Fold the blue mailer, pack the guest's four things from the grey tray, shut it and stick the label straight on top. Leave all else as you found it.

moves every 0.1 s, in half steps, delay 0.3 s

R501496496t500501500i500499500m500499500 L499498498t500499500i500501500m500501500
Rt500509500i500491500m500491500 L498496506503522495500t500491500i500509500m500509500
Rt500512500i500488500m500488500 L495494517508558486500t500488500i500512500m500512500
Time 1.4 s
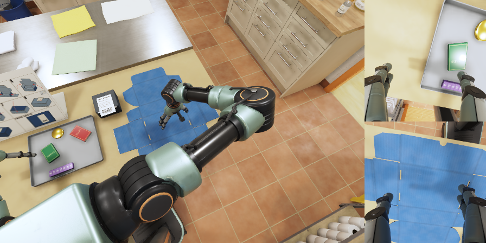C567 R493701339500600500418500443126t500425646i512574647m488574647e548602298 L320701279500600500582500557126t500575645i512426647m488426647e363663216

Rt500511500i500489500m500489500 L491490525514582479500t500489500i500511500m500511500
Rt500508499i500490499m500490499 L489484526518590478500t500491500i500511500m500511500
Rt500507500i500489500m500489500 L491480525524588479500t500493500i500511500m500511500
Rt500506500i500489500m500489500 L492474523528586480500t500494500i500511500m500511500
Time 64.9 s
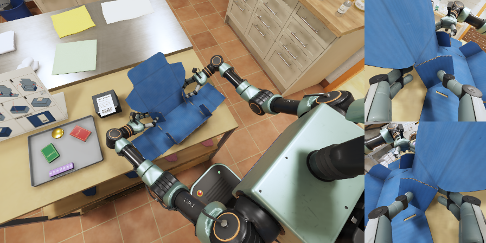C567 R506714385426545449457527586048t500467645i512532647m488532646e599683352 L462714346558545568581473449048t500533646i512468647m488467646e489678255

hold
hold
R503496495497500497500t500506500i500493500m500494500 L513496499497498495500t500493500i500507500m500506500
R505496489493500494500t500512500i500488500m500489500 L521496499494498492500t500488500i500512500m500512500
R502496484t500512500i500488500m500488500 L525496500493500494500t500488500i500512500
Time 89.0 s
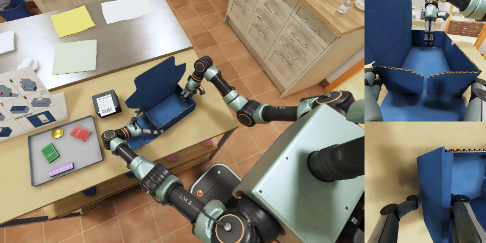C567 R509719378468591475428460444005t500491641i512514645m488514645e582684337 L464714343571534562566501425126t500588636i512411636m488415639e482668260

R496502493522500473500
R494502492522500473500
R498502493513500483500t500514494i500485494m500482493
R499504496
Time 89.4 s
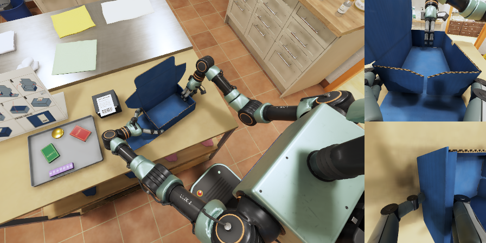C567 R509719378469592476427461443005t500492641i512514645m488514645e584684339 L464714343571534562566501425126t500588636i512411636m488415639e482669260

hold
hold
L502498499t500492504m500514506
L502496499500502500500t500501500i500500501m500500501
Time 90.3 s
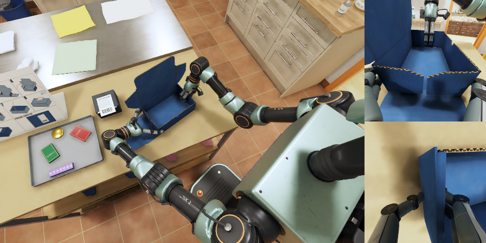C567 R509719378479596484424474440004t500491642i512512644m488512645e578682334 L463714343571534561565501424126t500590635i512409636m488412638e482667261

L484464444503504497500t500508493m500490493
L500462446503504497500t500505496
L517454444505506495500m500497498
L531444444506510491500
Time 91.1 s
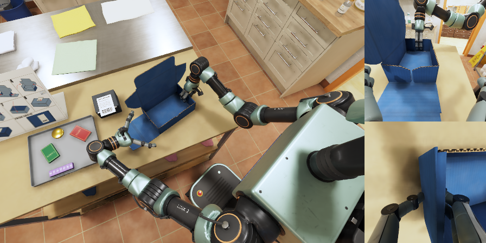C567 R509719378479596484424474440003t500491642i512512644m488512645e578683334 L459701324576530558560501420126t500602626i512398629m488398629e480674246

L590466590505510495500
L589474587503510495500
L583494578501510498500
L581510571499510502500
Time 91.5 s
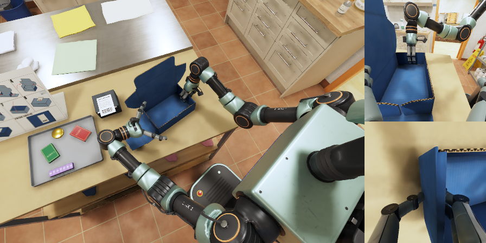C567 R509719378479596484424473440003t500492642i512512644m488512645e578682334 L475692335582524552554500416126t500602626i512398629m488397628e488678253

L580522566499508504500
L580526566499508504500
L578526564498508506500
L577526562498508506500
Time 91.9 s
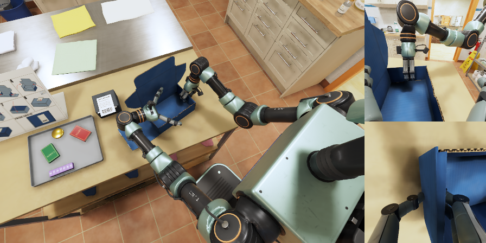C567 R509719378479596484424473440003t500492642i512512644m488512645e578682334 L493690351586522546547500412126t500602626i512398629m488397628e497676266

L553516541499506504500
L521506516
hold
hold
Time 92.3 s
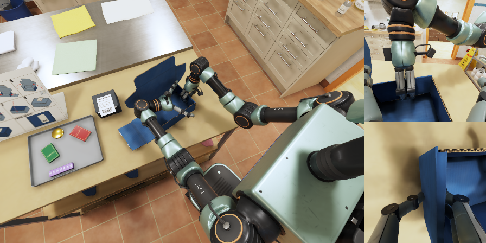C567 R509719378479596484424473440003t500492642i512512644m488512645e578682334 L510696365588525540541501409126t500602626i512398629m488397628e504671277

hold
hold
hold
hold
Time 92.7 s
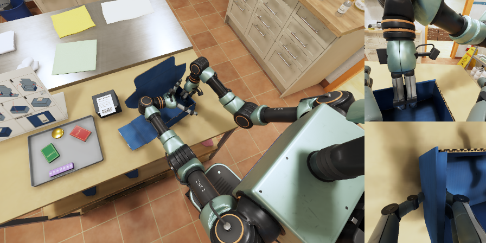C567 R509719378479596484424473440003t500492642i512512645m488512645e578682334 L512697367588526539540501409126t500602626i512398629m488397628e505669279

hold
L501512496
L500526494
L499534496
L499532498
L501532498497502503500
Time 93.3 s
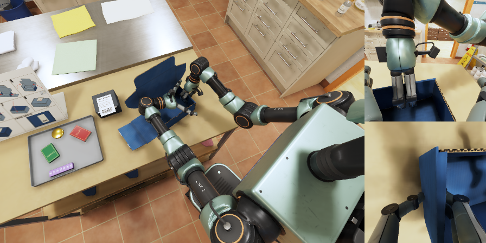C567 R509719378479596484424473440003t500492642i512512645m488512645e578682334 L512699367588526539540501409126t500602626i512398629m488397628e505669279

L501536496493500504500
L502534494
L502530492486498498500
hold
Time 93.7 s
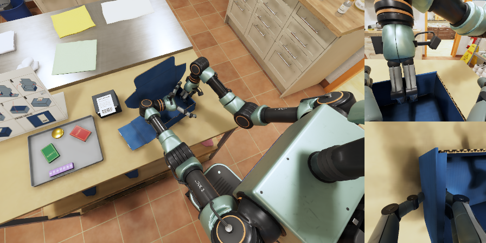C567 R509719378479596484424474440003t500492642i512512645m488512645e578682334 L512703367588527539539505408126t500602626i512398629m488397628e502666280

Lm500501501
R499504498499500498500t500512494i500488495m500486493
R497506495504500491500t500507497i500492497m500490496 L500530492481498493500
R494506492507502487500t500504499i500495498m500492497 L498538491479498494500
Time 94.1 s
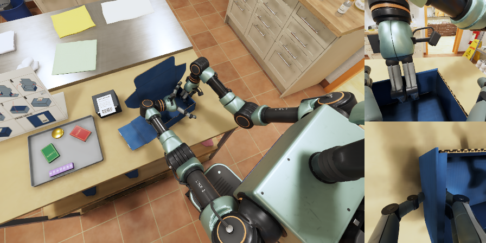C567 R509719378479596484424474440003t500492642i512512645m488513645e578682335 L512705368587529540539510408126t500602626i512398629m488397628e503667280

R496506493501502498500t500502500i500497499m500494498 L497540489477498494500m500502502
R497504495491500510500t500501500i500498499m500495498 L497542487477498494500m500503502
R501506498495500505500t500500501i500499500m500497499
R498506499502500494500i500501500m500498499 L501536488472496488500m500504503
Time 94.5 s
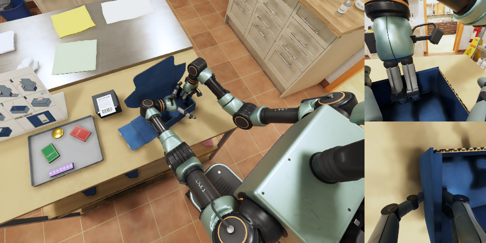C567 R509719378483598488422480440004t500491642i512512645m488513646e575681333 L512706368586530540538512408126t500602626i512398629m488396627e502666281

R496504499504500491500t500502500i500499500m500497499
Rt500503499
Ri500498500
Rm500498500 Lm500504503
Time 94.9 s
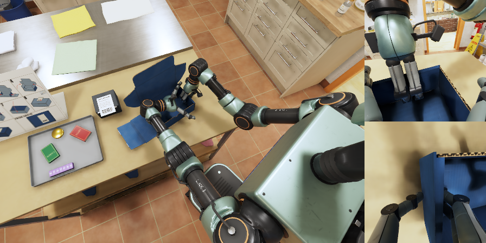C567 R509719377482598487423478441007t500489644i512513645m488513645e576682333 L511707368586532541538515409126t500602626i512398629m488397628e501665281

Rt500502499i500499500m500499500 L502534484
Rt500501500
Rt500499500i500501500m500501500
Rt500498500i500503500m500502500 Lt500501499
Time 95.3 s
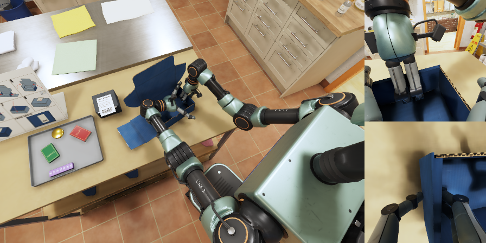C567 R509719377483598488422479440007t500489644i512513645m488512646e575682333 L511707368586532541538515409126t500602626i512398629m488397628e502665281

Rt500498500
Ri500501500
R497500503498500501500i500499500
R499486504494500509500
R500468506488500513500 Lm500505503
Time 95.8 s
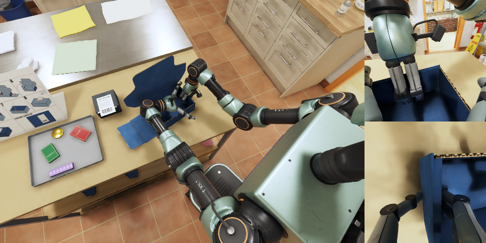C567 R509719376483598488422479440010t500487644i512515645m488514646e575682333 L511707368586532541538515409126t500602626i512398629m488397628e502665281

R500448506486500515500
R500436506488500515500
R501440504488500513500t500498500i500501500m500501500 Lm500504503
R502452507491500512500i500502500 Lt500502499
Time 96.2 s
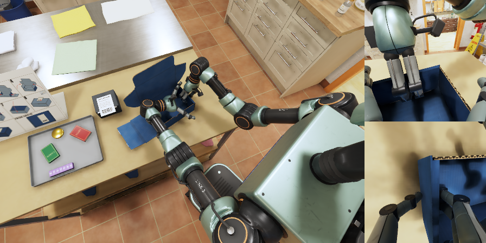C567 R509716376478596483424472441011t500486644i512514645m488514646e577682334 L511707368586532541538515409126t500602626i512398629m488397628e502665281

R509472515491500510500
R514496518492498508500t500498501i500502501m500501501
R510512515m500501501 Lm500504503
R502518509t500498501 Lt500499500
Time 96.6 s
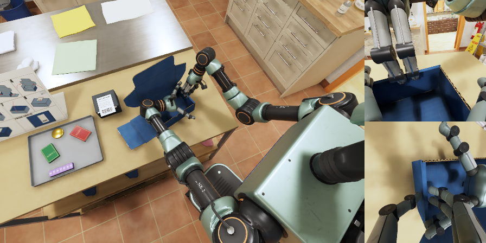C567 R510703377468592476427460444013t500485644i512514645m488515646e580681340 L511707368586532541538515409126t500602626i512398629m488398629e502665281

R497514503m500501500
hold
hold
R497506503i500501500
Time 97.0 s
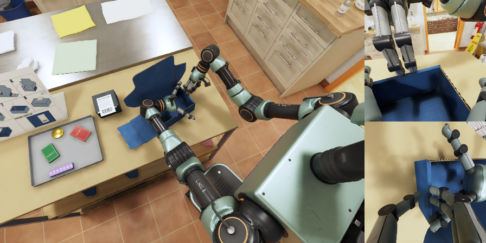C567 R512703379465590473429456445016t500483645i512516646m488516647e583682343 L511707368586532541538515409126t500603625i512398629m488397628e502665281

R497514503
R497524503
R497528503
R495534503i500500501 Lm500505504
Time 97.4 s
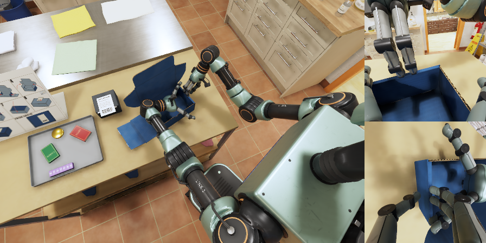C567 R512704379465590473429456445017t500482646i512517646m488517646e584682343 L511707368586532541538515409126t500602626i512398629m488397628e502665281

Rm500500501 Lt500501500
R497530503499502496500i500499502 Lm500507505
hold
Rm500499502
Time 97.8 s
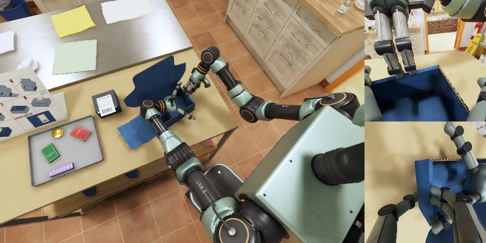C567 R512705379463589473430455445018t500482646i512518645m488518646e584682343 L511707368585532541538515409126t500602626i512398629m488396627e502665281

R495524503t500494500i500504502m500505502 L501528490t500495504i500504503m500510507
R499500504500502494500i500506502m500506502 L499498489474498483500t500487510i500513508m500516510
R499472504499504498500i500506502m500507501 L495462486475500479500m500515510
R486438498491502510500i500505502m500506501 L485438478481502478500t500487510i500511507
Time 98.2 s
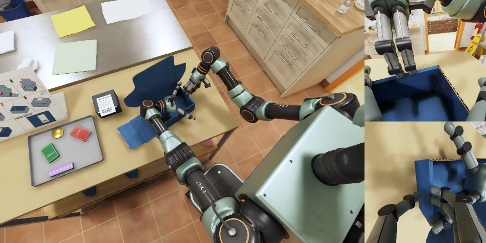C567 R512705379463589473430454445019t500482646i512518646m488518646e585682343 L511707368585532541538514409126t500603626i512398629m488396627e502665281

R480418489482502520500i500501500m500501500 L472426464490500483500t500489508i500510506m500512508
R480436480468520510500i500499499m500499499 L444436440497494489500t500490508i500513509m500512508
R477472477456542493500m500498499 L418456420500490492500t500489507i500513508m500513508
R471494478449554480500 L395468410500488492500t500488505i500512506m500513507
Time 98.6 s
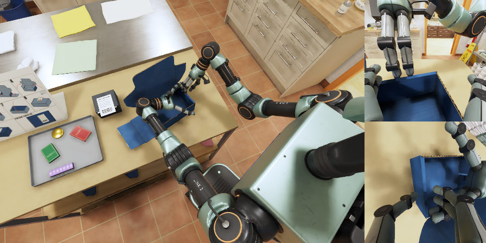C567 R509697380459586469431449449031t500476646i512524648m488525648e584681345 L508698366588527538539503408126t500589637i512411637m488410637e503669279

R469504477448556476500 L392474414496488491500t500488503i500514503m500513504
R471506478446558476500 L390484413475478491500i500512501m500512502
R473506476446558476500 L395494412451468491500t500497500i500513500m500512500
R476506475448558476500 L399500411436462491500t500499500i500512500m500512500
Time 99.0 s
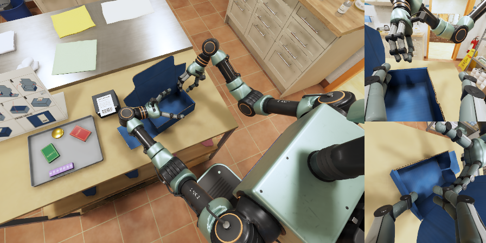C567 R504691375453577457418444489030t500476646i512523647m488523647e583678348 L490689350586523545546500411126t500575645i512425646m488424645e496675268

R476506475448558476500 L399502413432460492500t500497500i500512500m500512500
R477508477448558476500 L399508420432460492500t500490500i500512500m500512500
R476512479450556477500 L400512424432460490500t500489500i500512500m500512500
R476526479464542480500 L415518438433458487500t500489500i500512500m500512500
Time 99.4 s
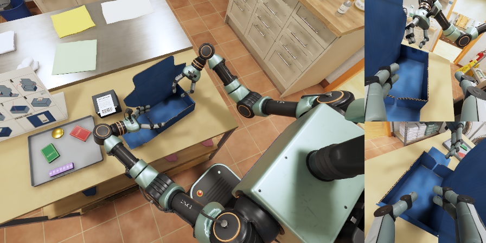C567 R498692370446568450417465543030t500476646i512523647m488523647e582679346 L467688332576536554564468430112t500569646i512441647m488440646e485676253

R475540477479528484500 L430524453436454485500t500491500i500512500m500512500
R475560477493516488500 L443532464436450485500t500491500i500505500m500505500
R477572477503506490500 L452540471436450483500t500491500i500505500m500505500
R479580478509500490500 L460546479440450484500t500490500m500504500
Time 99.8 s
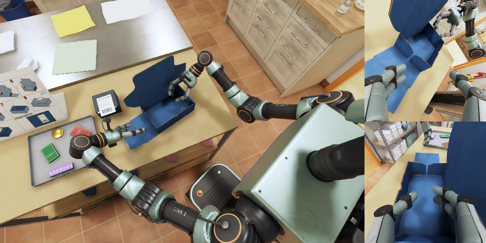C567 R492697366439562451435496576030t500476646i512523647m488523647e583682341 L446692318564557552575438477086t500557646i512455647m488454646e476670244

R480578480509500490500 L469552484448456486500t500490500
R487556488506500493500 L487566493467472491500t500500499m500502500
R494536492505500497500 L501574496485486496500t500497500i500505500m500505500
R499522498503500497500 L507550498t500496500i500501500m500501500
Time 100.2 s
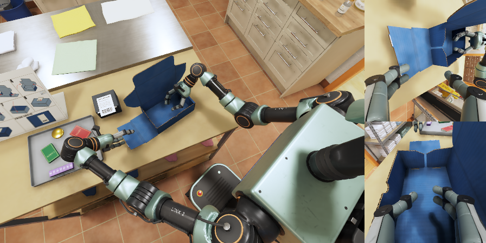C567 R487712361442567454438500578030t500476646i512523647m488523647e579683335 L436701312554572544565431532069t500546646i512461647m488460647e472666245

R501520496 L505518497t500495500i500502500m500502500
R501512496 Lt500498500i500498500m500499500
R503512497501500498500 L504498501500500500500t500498500
hold
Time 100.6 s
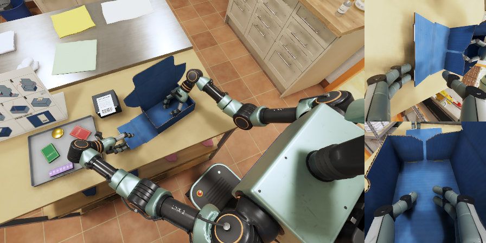C567 R484720360444570456438500579029t500476646i512523647m488522646e577683333 L434714311553574541559433546061t500542646i512464647m488463647e473666247

Rm500501502
Rm500502502
hold
hold
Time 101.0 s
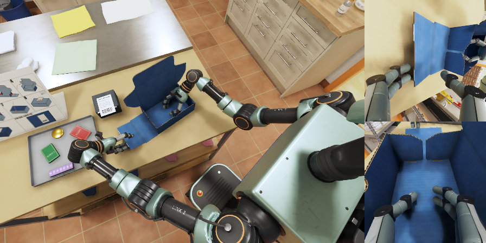C567 R484720360444571457438498579029t500476646i512523647m488522645e577683333 L435714311553574541559433545060t500540646i512462647m488463647e473666247

Rm500504503 L504498501
hold
hold
Rm500505503
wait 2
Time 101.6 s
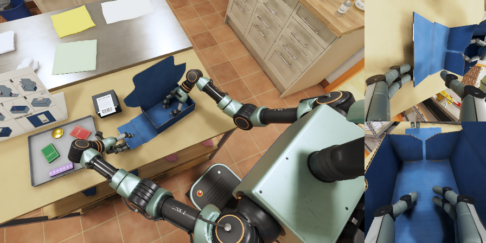C567 R484720360444571457438498579029t500476646i512523647m488521646e577683333 L435713312553574541559433545060t500539646i512462647m488463647e473666247

R503512495m500506503 L503498497500498500500 B500503498
R503512495497498497500m500506502 L506498493500496500500 B501506494
R504512493497496497500m500507502 L507500489500496500500 B501508491
R502512494499494498500 L507500489500496500500 B501510489
R503512495499494498500 L511500490500496500500 B501513487
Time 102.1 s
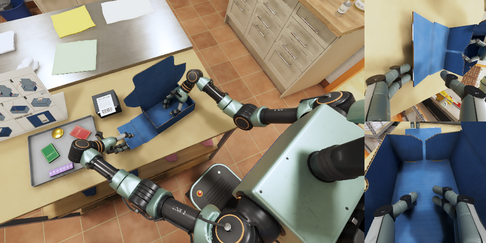C567 R484720360443571457438498579029t500476646i512523647m488521647e577683332 L435713312552574542559433546060t500539646i512462647m488463647e473666247

R505512495499494498500 L512498487500494500500 B501515486
R503512495497494497500m500507503 L510500484500494500500 B501515485
R503512495497494497500 L512500487500494500500 B502515485
R503512495497494497500m500507503 L513500489500494500500 B502514485
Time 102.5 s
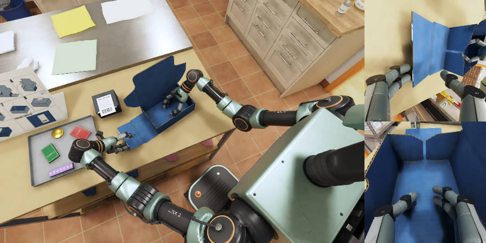C567 R485720360443570457438498579029t500476646i512523647m488522646e576682331 L435713312552575541559433546060t500539646i512462647m488463647e471670244

R503512495497494497500 L511500490501494498500 B502514486
R503512495499494498500m500508503 L509500490501496498500 B501513487
R505512495499494498500 L509498490500496500500 B501511489
Rm500509503 L508498494 B501508492
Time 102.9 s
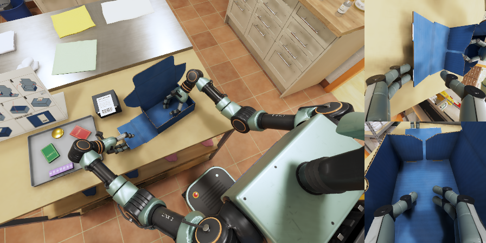C567 R484720360443570457438498579029t500476646i512523647m488521646e573681329 L435714312552575541559434546060t500539646i512462647m488463647e468675239

L507498498500498500500 B500505495
Rm500509502 L504498501
Rm500510502
hold
